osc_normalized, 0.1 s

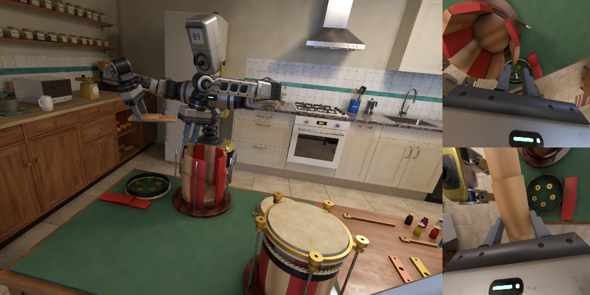R 396 -193 312, -22 27 -94, 97 18 -17, 54. L 520 68 284, 6 -16 -98, 78 -61 15, 23. Base. Camera 1272 341 572, -91 -19 -36, -23 97 8

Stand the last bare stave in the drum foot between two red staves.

[0.019, 0.044, -0.011, 0.039, 0.026, 0.018, 0.20, -0.015, -0.004, 0.023, -0.039, -0.017, -0.020, 0.57, 0.000, 0.000, 0.000]
